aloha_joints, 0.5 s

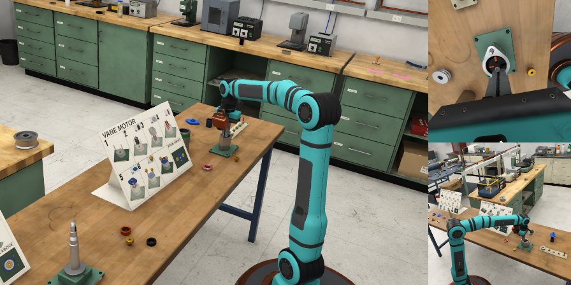R joints 50 4 102 0 74 -125, 462 -481 93, -1 0 -100, -97 26 1, 4. Camera 267 1308 924, 12 -89 -44, -98 -18 11
[0.875, 0.067, 1.789, -0.002, 1.287, -2.187, 0.03]

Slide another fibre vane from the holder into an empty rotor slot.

[0.874, 0.068, 1.788, -0.005, 1.288, -2.185, 0.17]
